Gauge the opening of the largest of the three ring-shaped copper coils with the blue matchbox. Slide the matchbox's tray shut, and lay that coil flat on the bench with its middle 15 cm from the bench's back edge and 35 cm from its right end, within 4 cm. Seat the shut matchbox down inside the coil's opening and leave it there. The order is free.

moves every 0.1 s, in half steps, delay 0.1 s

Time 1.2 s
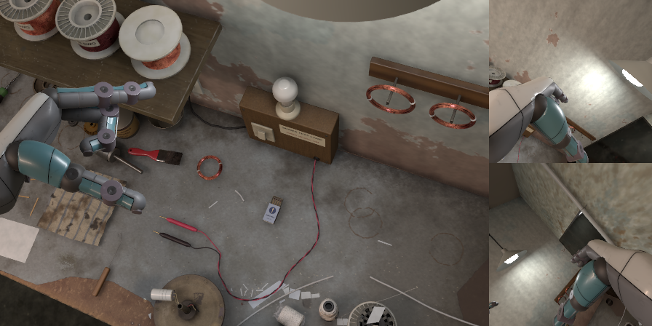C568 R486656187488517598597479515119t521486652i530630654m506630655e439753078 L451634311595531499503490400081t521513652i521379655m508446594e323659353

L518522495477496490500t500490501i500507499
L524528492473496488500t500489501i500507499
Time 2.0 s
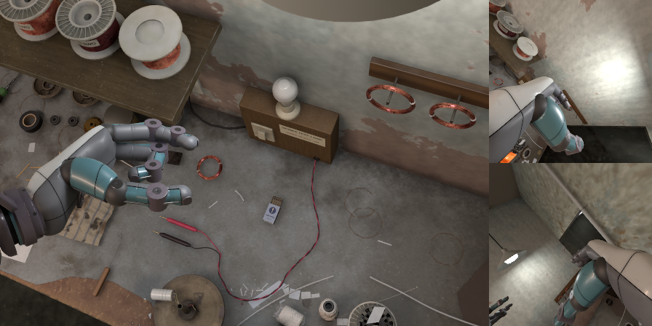C568 R486656187488517598597479515119t521486652i530630654m506630655e439753078 L462646307599512496503445416042t522487652i523403646m508446593e333662356

L528536493461496492500t502490483i502509490
L528534493461496492500t502494487i502509495
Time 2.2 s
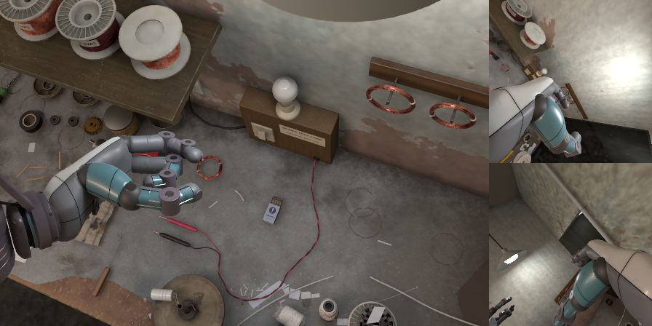C568 R486656187488517598597479515119t521486652i530630654m506630655e439753078 L465649307599509496503436423034t523481644i524407637m508446593e334662357

L528534490460496493500t501494492i501510499
L528534490460496496500t500492497i501505500
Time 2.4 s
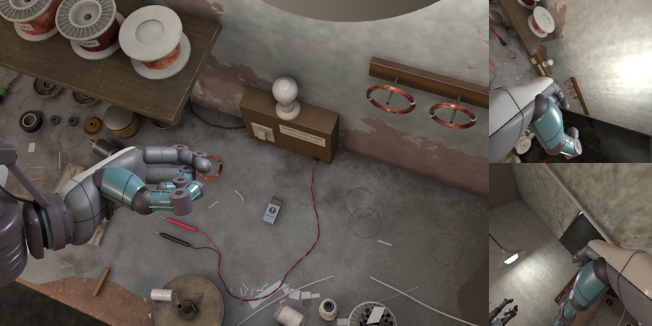C568 R486656187488517598597479515119t521486652i530630654m506630655e439753078 L468654305600505497502423436026t524476635i525414635m508446593e337664358

L526532489460496496500t500490498i500504500
L526532489460498496500t500499501i500501500
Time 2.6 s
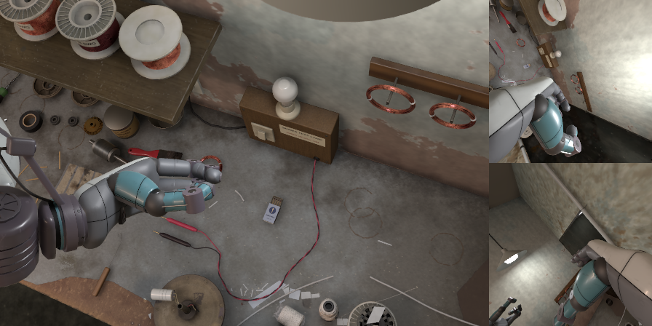C568 R486656187488517598597479515119t521486652i530630654m506630655e439753078 L471657304600503498501415448019t524471634i526417635m508446593e340665359

L525530491460498496500t501498499i501507498m500500498
L525530491460498496500t500502500i500501500m500499500
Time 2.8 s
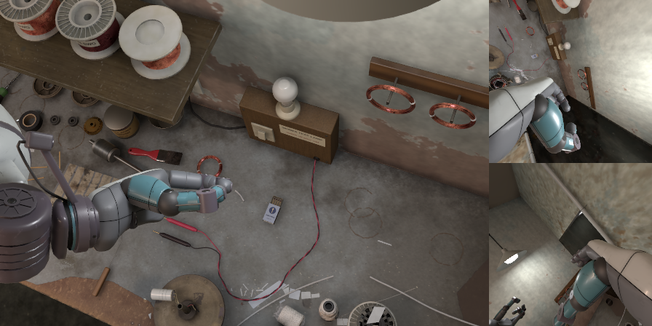C568 R486656187488517598597479515119t521486652i530630654m506630655e439753078 L474660303600501499500408461018t524470634i526418635m508446593e342668360

L525528491460498499500t500497499
L524526489460498499500i500499500m500500501
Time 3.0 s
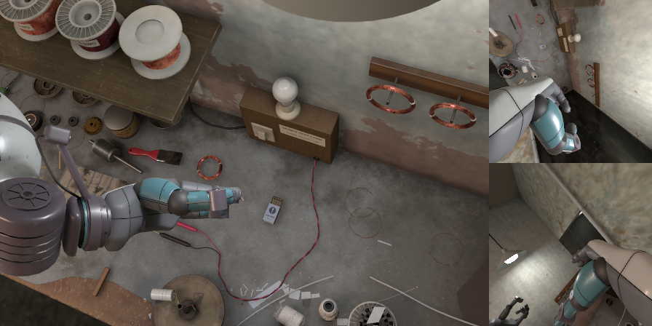C568 R486656187488517598597479515119t521486652i530630654m506630655e439753078 L477663302600500500500403475017t524470633i526419635m508445593e344670361

L521524489459498500500t500492498i501506498m500500497
L521524489459500500500t500499500i500499500m501500500
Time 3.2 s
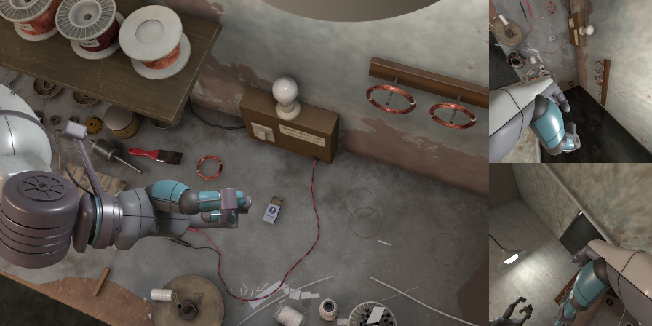C568 R486656187488517598597479515119t521486652i530630654m506630655e439753078 L479666301600499501499401490014t524467633i526420634m508446592e345672362

L521524489460500501500t500499501m500500501
L518522489460498501500t500501501m500500502
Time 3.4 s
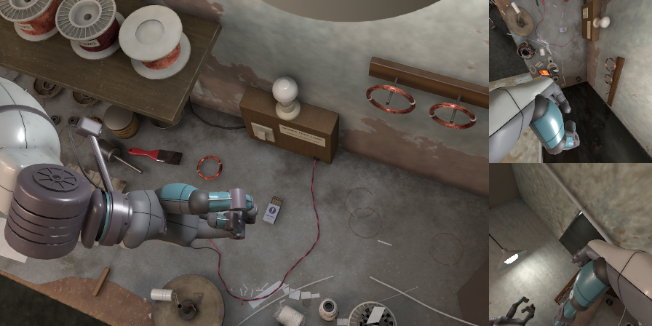C568 R486656187488517598597479515119t521486652i530630654m506630655e439753078 L482668300600500502500400505013t524466633i526419635m509446592e347674363

L517520488460498501500
L514520488460500501500
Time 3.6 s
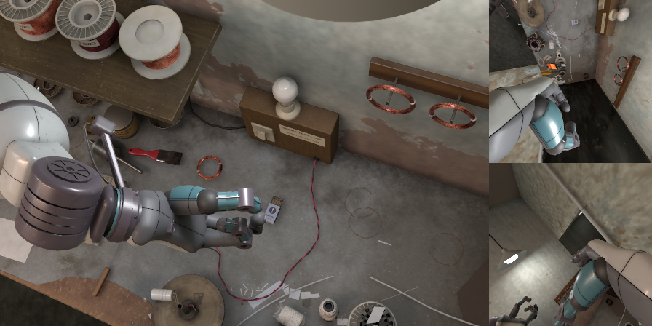C568 R486656187488517598597479515119t521486652i530630654m506630655e439753078 L483671299600501503500402519013t524466633i526418635m508446593e348677364

L514518488460500501500e513542515
L512516490459500503500
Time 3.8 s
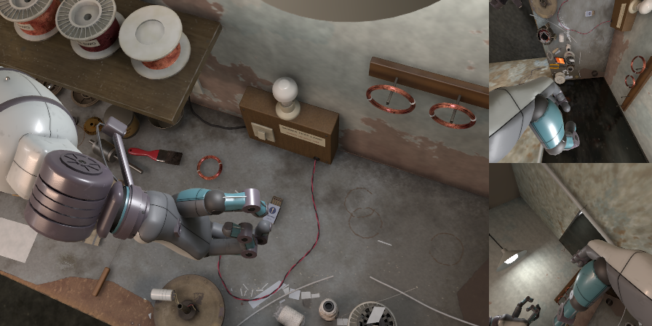C568 R486656187488517598597479515119t521486652i530630654m506630655e439753078 L484672298600502503501405530013t524466633i526418635m508446593e348678365

L511518491459500503500
L510514490462500503500
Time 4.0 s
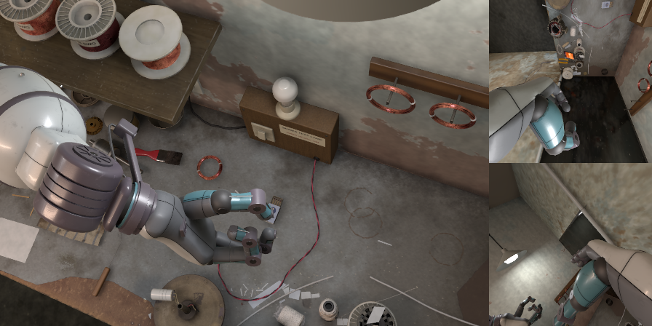C568 R487656187488517598597479515119t521486652i530630654m506630655e440753078 L486674297600504503501412548013t524466633i526418635m508446593e350684367

L507516490461500504500
L504514490461500504500
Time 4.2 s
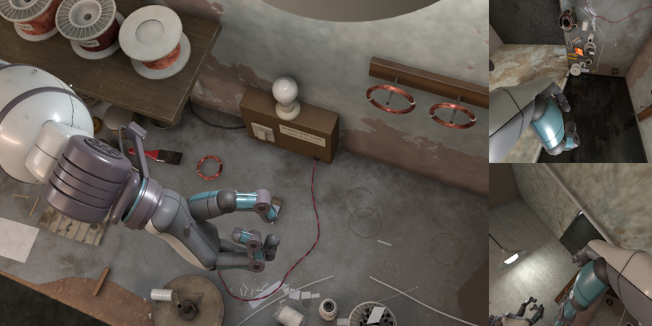C568 R486656187488517598597479515119t521486652i530630654m506630655e440753078 L487676295600506503503420560013t524466633i526418635m508446593e350688368

L504514493461500504500
L504512493461498504500
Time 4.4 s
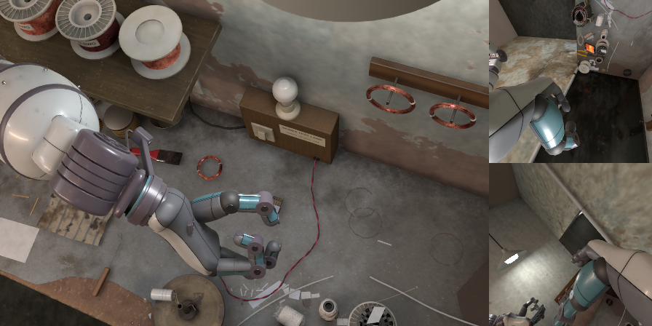C568 R486656187488517598597479515119t521486652i530630654m506630655e440753078 L487678294600508503504429571013t524466633i526418635m508446593e351692369

L504514493459498506500
L501514493459500506500
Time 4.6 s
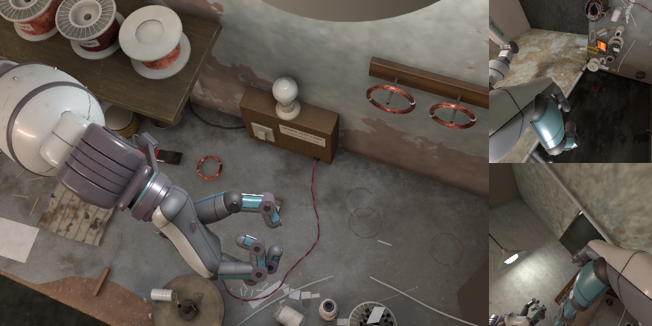C568 R486656187488517598597479515119t521486652i530630654m506630655e440753078 L488679294599510502504441581013t524466633i526418635m508446593e351696370

L500516494461500507500
L500516494461500507500
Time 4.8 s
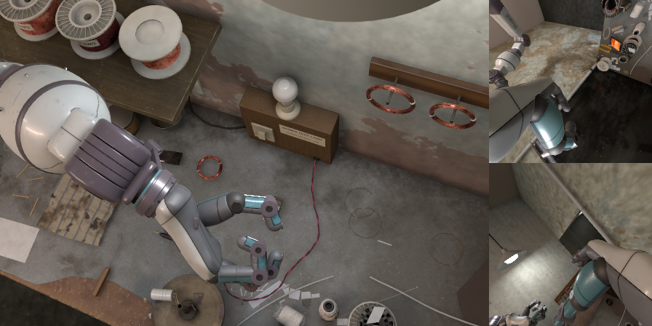C568 R486656187488517598597479515119t521486652i530630654m506630655e440753078 L488681293599513501505454588013t524466633i526418635m508446593e351701371

L500514494461500507500
L498514496461498507500
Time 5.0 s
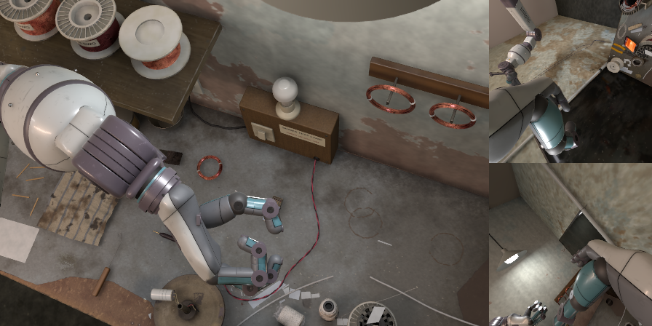C568 R486656187488517598597479515119t521486652i530630654m506630655e440753078 L488682292599516499506467594013t524466633i526418635m508446593e351706372

L498516496461498507500
L498516496461500507500
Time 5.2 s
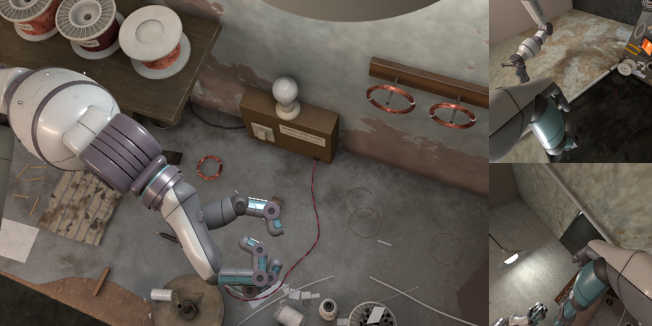C568 R486656187488517598597479515119t521486652i530630654m506630655e440753078 L487684292598518498506482598013t524466633i526418635m508446593e351711373

L497516497461500507500
L499516499462498508500
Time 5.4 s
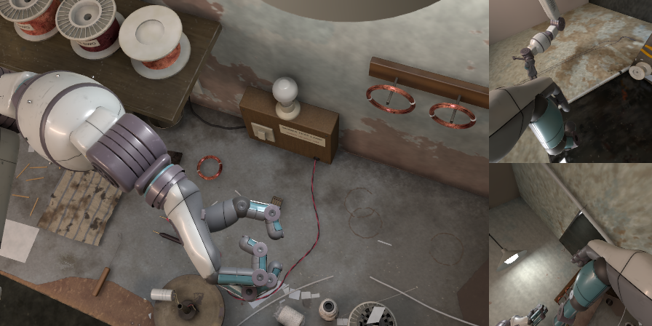C568 R486656187488517598597479515119t521486652i530630654m506630655e440753078 L487685292598520496506493600013t524466633i526418635m508446593e351714373

L499518499461498510500
L500518500459498509500
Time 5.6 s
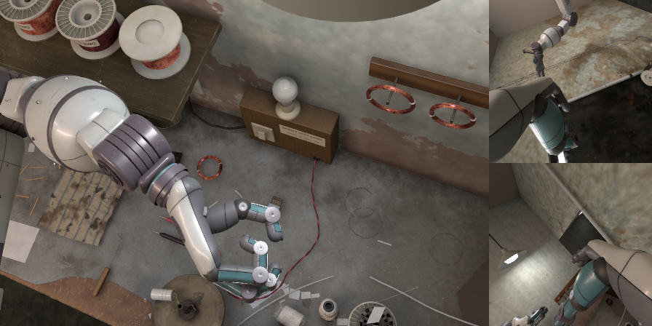C568 R486656187488517598597479515119t521486652i530630654m506630655e440753078 L487688291597524493505511599013t524466633i526418635m508446593e350723373

L501518501461498507500e494550497
L503518503461498507500e491550497
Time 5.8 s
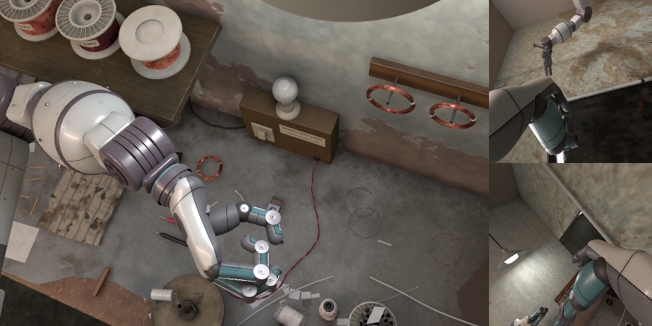C568 R487656187488517598597480515119t521486652i530630654m506630655e439753078 L487690291596525490503525597013t524466633i526418635m508446593e350729373

L503518503461500507500
L504518504461500507500
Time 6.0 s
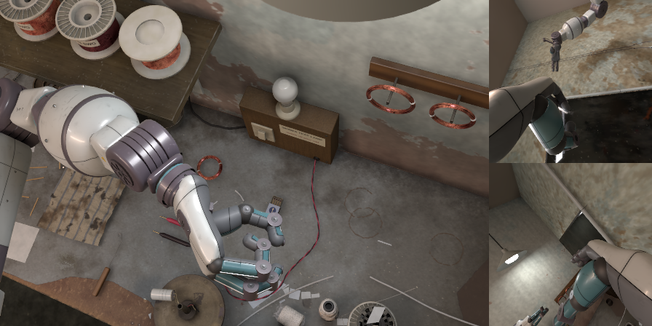C568 R486656187488517598597480515119t521486652i530630654m506630655e440753078 L487692291596526487502539592013t524466633i526418635m508446593e349734373

L506514505461498507500
L506516508461496507500
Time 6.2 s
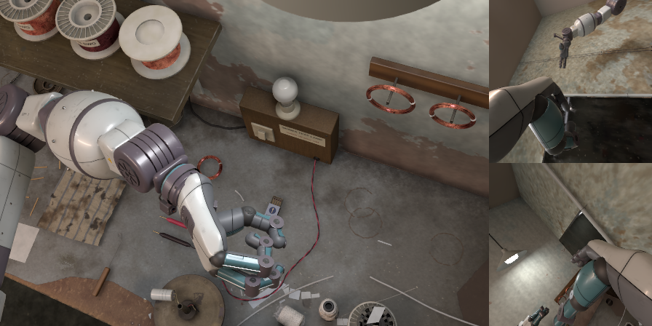C568 R486656187488517598597479515119t521486652i530630654m506630655e440753078 L488693292595527483500552585013t524466633i526418635m508446593e348739372

L505516510461496507500
L506514511461496504500
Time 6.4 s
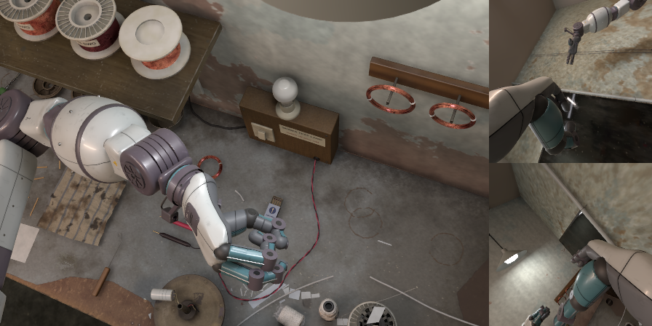C568 R487656187488517598597479515119t521486652i530630654m506630655e440753078 L488695293595527482498561579013t524466633i526418635m508446593e348741372

L509514514461496504500
L509512517459496503500
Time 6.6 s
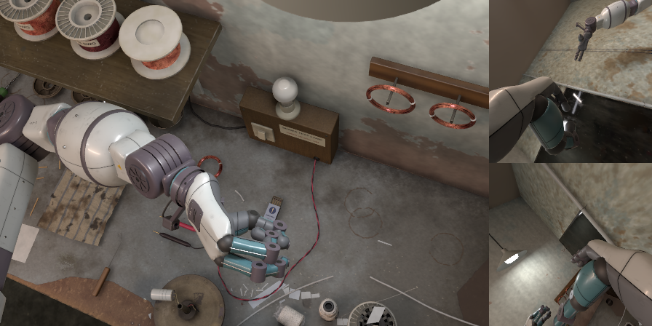C568 R486656187488517598597479515119t521486652i530630654m506630655e440753078 L489697294594526478495575566013t524466633i526418635m508446593e346747371

L508512521460494501500
L508512524460494501500
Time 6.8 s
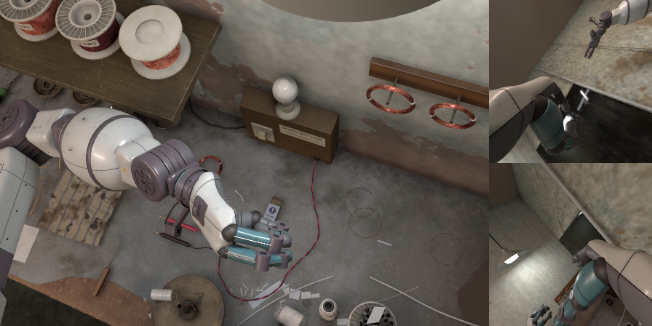C568 R487656187488517598597479515119t521486652i530630654m506630655e440753078 L490698296594523477493584554013t524466633i526418635m508446593e345751370

L508510524460492501500
L508510527460492501500
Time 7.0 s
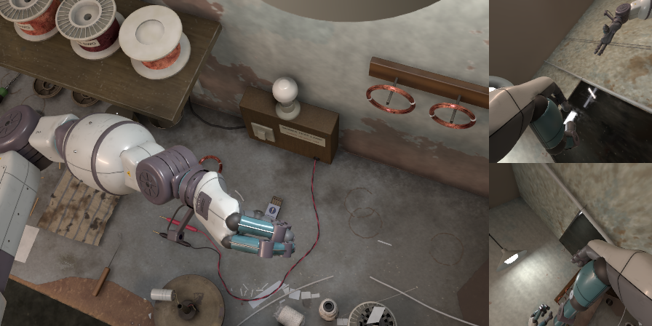C568 R486656187488517598597479515119t521486652i530630654m506630655e440753078 L491699299595520476491591541013t524466633i526418635m508446593e344755369

L508512529462490500500
L508514532462488500500
